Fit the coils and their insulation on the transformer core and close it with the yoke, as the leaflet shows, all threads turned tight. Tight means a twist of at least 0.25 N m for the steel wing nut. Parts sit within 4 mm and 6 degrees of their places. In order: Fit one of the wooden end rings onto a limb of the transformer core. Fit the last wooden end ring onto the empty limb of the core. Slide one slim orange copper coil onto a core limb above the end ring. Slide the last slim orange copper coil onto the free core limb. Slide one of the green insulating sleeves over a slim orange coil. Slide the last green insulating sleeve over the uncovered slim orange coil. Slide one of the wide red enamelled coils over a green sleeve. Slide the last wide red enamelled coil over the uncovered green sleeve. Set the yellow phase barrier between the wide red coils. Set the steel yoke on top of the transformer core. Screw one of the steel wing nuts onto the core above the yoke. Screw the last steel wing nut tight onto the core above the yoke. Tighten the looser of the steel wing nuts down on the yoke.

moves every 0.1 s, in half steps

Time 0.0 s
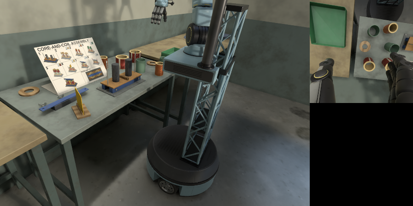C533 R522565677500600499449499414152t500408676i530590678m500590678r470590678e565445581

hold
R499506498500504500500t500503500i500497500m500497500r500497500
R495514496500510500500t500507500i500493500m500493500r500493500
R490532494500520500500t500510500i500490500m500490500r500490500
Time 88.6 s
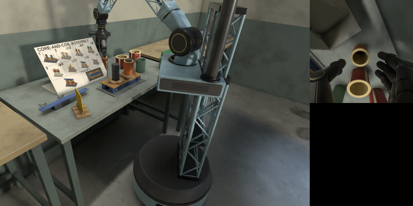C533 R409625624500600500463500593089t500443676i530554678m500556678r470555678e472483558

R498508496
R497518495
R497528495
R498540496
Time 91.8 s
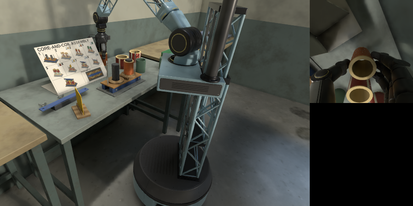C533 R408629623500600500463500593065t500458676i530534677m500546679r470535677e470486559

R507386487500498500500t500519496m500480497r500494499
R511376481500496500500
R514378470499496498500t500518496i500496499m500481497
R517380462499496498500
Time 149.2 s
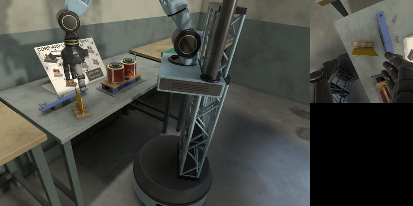C533 R413614458501600501446499584129t500423676i530574678m500575678r470575678e481454490

R489536470e463522490
R494522488e480514501
R497512499e492506502
R501504497498500501500e498502501
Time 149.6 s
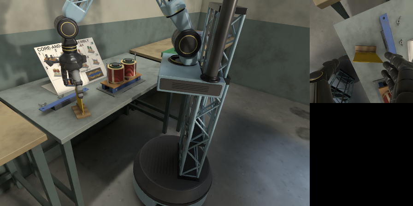C533 R411618455500600501447499585129t500423676i530574678m500575678r470575678e476458488

R502502499
hold
hold
hold
R499496507
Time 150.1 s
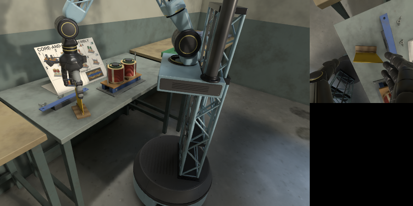C533 R411618455500600500447500585129t500423676i530574678m500575678r470575678e476458489

R497494517
R495496525
R495500530
R498504526
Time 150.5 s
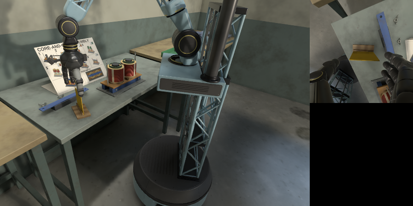C533 R411618459500600500447500585129t500423676i530574678m500575678r470575678e476458491

R498506519500498500500
R498504510
R498502505
hold
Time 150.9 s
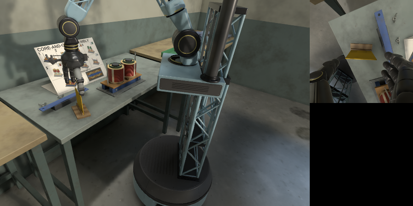C533 R410619462500600500446500584129t500423676i530574678m500575678r470575678e476458492

hold
hold
R500504500
R500512500
R500524500
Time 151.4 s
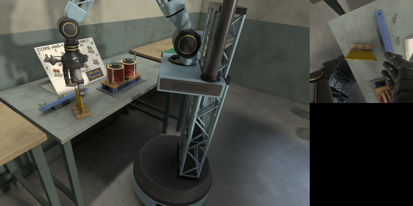C533 R410620462500600500446500584129t500423676i530574678m500575678r470575678e475458492

R500536500498502501500
R500546500
R500552500
R502548499
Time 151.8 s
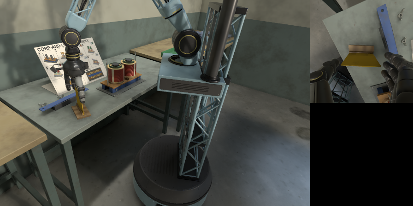C533 R410629462500600499447500585129t500423676i530574678m500575678r470575678e469463490

R500540500
R501524502
R500514500
hold
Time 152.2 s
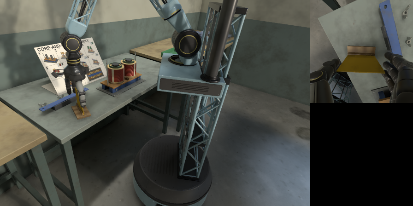C533 R410635462500600499447500585129t500423676i530574678m500575678r470575678e465466489

R500502500
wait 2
Rt500504500i500497500m500496500r500497500
Rt500508500i500494500m500493500r500493500
Rt500511500i500491500m500490500r500490500
Rt500501500i500501500m500499500r500499500
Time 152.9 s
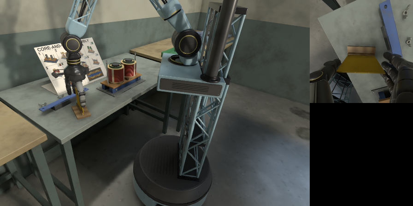C533 R410636462500600499447500585116t500429676i530569678m500569678r470569678e464466489

Rt500504501i500499501m500498501r500499501
Rt500497500i500498500m500498500r500498500
Rt500502500i500496500m500495500r500496500
Rt500503499i500497499
Rt500504500i500497500r500497500
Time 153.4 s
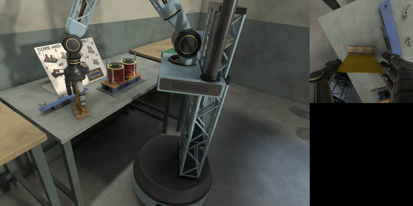C533 R410635462500600499447500585109t500432676i530566678m500564678r470566678e464466489

Rt500501500i500501500m500499500r500501500
Rt500504500i500498500m500497500r500497500
Rt500510500i500495500m500494500r500495500
Rt500514500i500493500m500492500r500492500
Rt500511501r500495501
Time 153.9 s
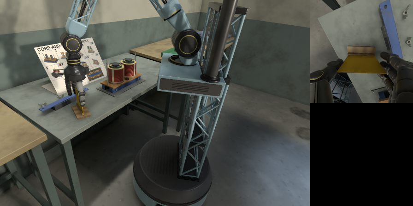C533 R410636462500600499447500585105t500436676i530561678m500565678r470559678e464466489

R500496500t500508500i500496500m500490500r500496500
R500490500t500504500i500499500m500490501r500499500
R501478502t500502500i500501500m500491501
R502462504500498500500t500501500i500502500m500492501r500502500
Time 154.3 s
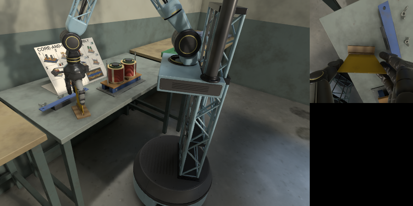C533 R410632462500600500447500585106t500436676i530559678m500565678r470557678e466465489

R504442507500496500500t500501500m500493501
R509420513500496500500t500501500i500502500m500494500r500503500e558458529
R515406528500494500500t500501500i500502500m500495500
R520398544500490500500
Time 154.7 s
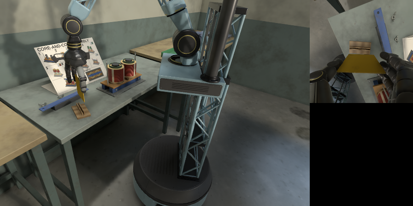C533 R413615466499600500443500582107t500434676i530561678m500564678r470560678e478456494

R527400558500488500500t500501500
R536408571499488498500
R540418583501490497500t500501500
R543428593501490497500t500501500
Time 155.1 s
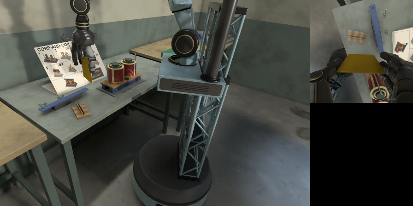C533 R420596482499600499437500577107t500433676i530562678m500564678r470560678e499446501

R547438597499490498500
R550446602500490500500i500501500r500501500
R552454606502488499500
R553460608501488497500
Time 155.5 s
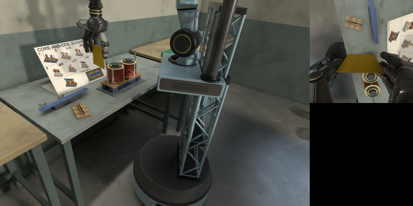C533 R431585503499600499430500571107t500433676i530562678m500563678r470561679e519440501

R552468610501490497500
R553474612502490499500
R555482611502490499500
R556490613502490499500
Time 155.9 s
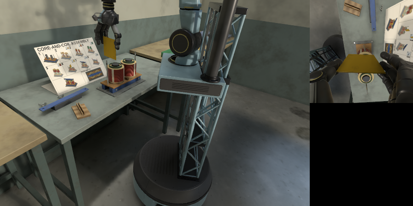C533 R443579527499600498425500566107t500433676i530562678m500563678r470561678e530438500

R553504612502490499500
R550518607501488497500
R546532593501490497500
R536546576502492499500
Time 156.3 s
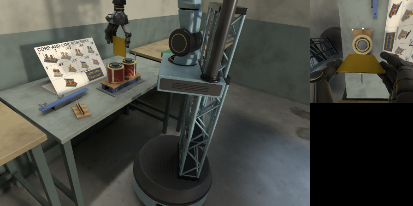C533 R453584548499600497420501560107t500433676i530562678m500563678r470561678e530438504

R524546551502494499500
R513536525502496499500
R505522511
R502512504
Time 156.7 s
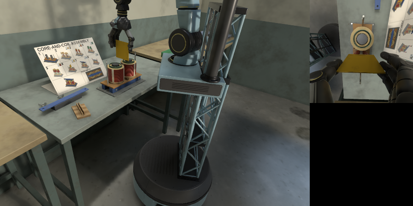C533 R456591554499600498418501558107t500433676i530562678m500563678r470561678e526439510

hold
hold
hold
R500502500
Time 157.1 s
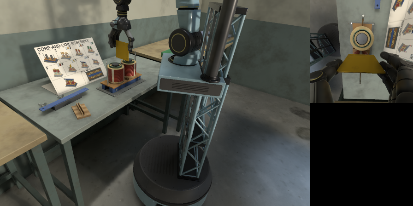C533 R456591554499600498419501558107t500433676i530562678m500563678r470561678e525439510

R500506500
R500512500
R500516500e493502517
R498524501
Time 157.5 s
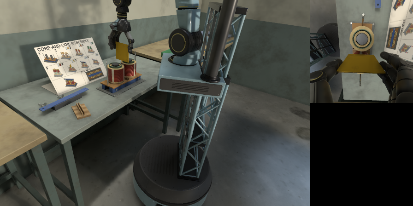C533 R456594554499600498419501558107t500433676i530562678m500563678r470561678e524440512

R498532501
R499540498
R500546500
R501554502
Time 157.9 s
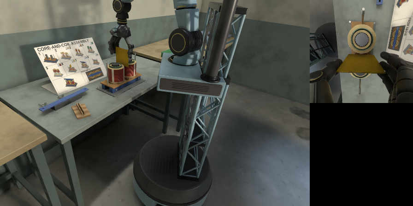C533 R456603554500600498419501558107t500433676i530562678m500563678r470561678e519442517

R500560500
R499562498
R500562500
R501560502
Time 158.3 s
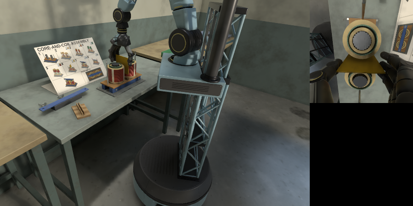C533 R456617554500600498419501558107t500433676i530562678m500563678r470561678e509446526

R500556500
R499544498
R500532500
R501520502
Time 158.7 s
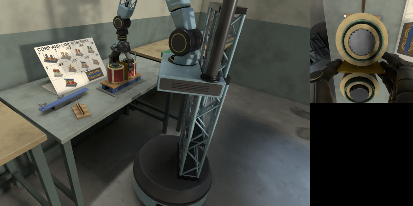C533 R456626554500600498419501558107t500433676i530562678m500563678r470561678e501451531

R500510500
hold
R500502500
hold
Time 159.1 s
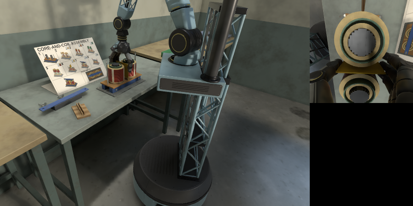C533 R456626554499600498419501558107t500433675i530562678m500563678r470561678e500452532

hold
Rm500498501
Rt500501500m500499500
Rt500499500m500501500
Ri500501500r500501500
Rt500498500i500502500m500501500r500502500
Rm500501500
Rt500496500i500504500m500503500r500504500
Rt500494500i500507500m500507500r500508500
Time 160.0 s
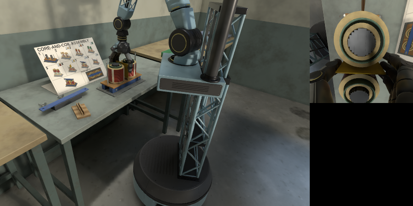C533 R456627554499600498419501558113t500430675i530565679m500566678r470564679e500452532

Rt500493500i500509500m500509500r500510500
hold
Rm500503500r500505499
Rt500499500
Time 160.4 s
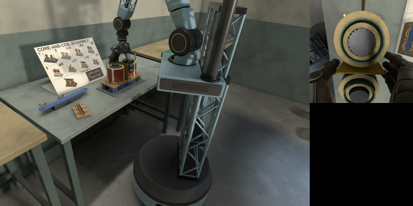C533 R456627554499600498419501558125t500425676i530573679m500573678r470573678e500452532

hold
hold
R502498499
R502492499
R500484500
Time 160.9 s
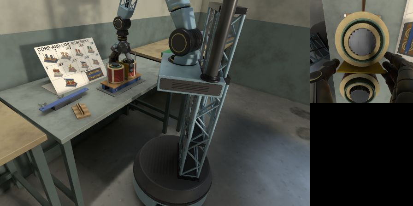C533 R456626554499600498419501558126t500424676i530573679m500573678r470574678e500451532

R500472500
R500460500
R500452500
R500454500
